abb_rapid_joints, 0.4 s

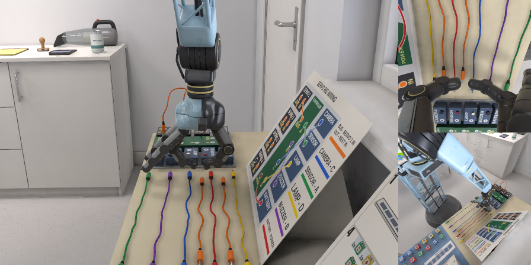R joints 28 65 37 111 106 -35 80, 638 24 47, -2 1 -100, -94 33 2, 13, tips 0 -19 158, 30 124 157, 0 17 160, -30 125 156. Torso joints 580. Base. Camera 339 -862 463, 30 89 -33, 95 -33 -2
MoveAbsJ [28.2,65.1,37.1,111.0,105.9,-34.5,80.4], vmax, fine, tool0;
g_MoveTo 13.5;
Set_thumb [0.0,-19.4,157.9];
Set_index [30.3,124.3,157.2];
Set_middle [0.0,17.4,160.0];
Set_ring [-30.3,125.0,156.5];
Set_torso [580.0];
Set_base [0.0,0.0,0.0];

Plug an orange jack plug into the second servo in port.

MoveAbsJ [27.7,65.4,36.6,110.7,105.3,-34.3,81.1], vmax, fine, tool0;
g_MoveTo 13.3;
Set_thumb [0.0,-19.3,158.0];
Set_index [30.3,124.8,157.5];
Set_middle [0.0,17.5,159.9];
Set_ring [-30.3,124.9,156.5];
